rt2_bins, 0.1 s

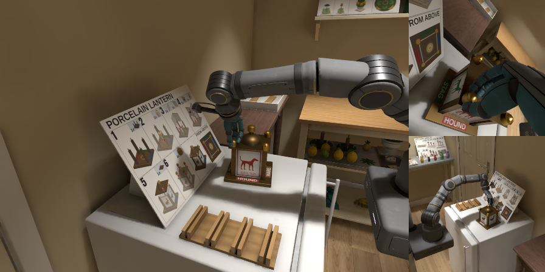R 560 55 135, 0 0 -100, -11 -99 0, 18, tips 13 24 105, 18 55 105, 3 54 105. Base. Camera 343 727 459, 39 -83 -40, -91 -41 -3

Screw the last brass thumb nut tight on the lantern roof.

0 128 128 129 128 128 163 179 128 126 128 128 130 128 128 129 128 128 128 128
